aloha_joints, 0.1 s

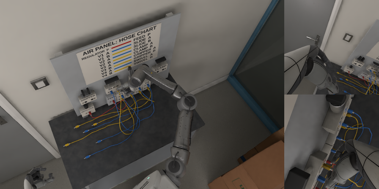R joints 82 77 -63 77 -76 81 -43, 703 -323 222, 49 69 -53, -12 -55 -83, 13, tips 16 30 122, 18 71 123, 7 47 80, -11 43 71. L joints 99 110 -61 108 -53 60 -116, 463 278 449, 15 -80 -59, -97 -24 8, 13, tips 16 -30 122, 18 -72 123, 7 -47 80, -11 -43 71. Torso joints 526. Base. Camera 9 137 1598, 36 -35 -87, -66 -75 2
[1.732, 1.923, -1.068, 1.891, -0.920, 1.047, -2.018, 0.13, 0.016, -0.030, 0.122, 0.018, -0.072, 0.123, 0.007, -0.047, 0.080, -0.011, -0.043, 0.071, 1.433, 1.338, -1.094, 1.352, -1.333, 1.416, -0.749, 0.12, 0.016, 0.030, 0.122, 0.018, 0.071, 0.123, 0.007, 0.047, 0.080, -0.011, 0.043, 0.071, 0.526, 0.000, 0.000, 0.000]

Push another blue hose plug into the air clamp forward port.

[1.732, 1.923, -1.068, 1.891, -0.920, 1.047, -2.018, 0.13, 0.017, -0.030, 0.123, 0.018, -0.072, 0.123, 0.007, -0.047, 0.079, -0.011, -0.044, 0.070, 1.443, 1.386, -1.077, 1.438, -1.337, 1.429, -0.749, 0.13, 0.016, 0.030, 0.122, 0.018, 0.072, 0.123, 0.006, 0.047, 0.080, -0.011, 0.043, 0.070, 0.526, 0.000, 0.000, 0.000]
